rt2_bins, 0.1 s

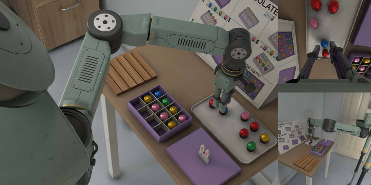R 773 34 58, 0 0 -100, -99 -14 0, 31. Base. Camera 99 -472 1054, 36 53 -76, 82 -57 0

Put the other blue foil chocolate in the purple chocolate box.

0 128 128 125 128 128 128 190 128 128 128
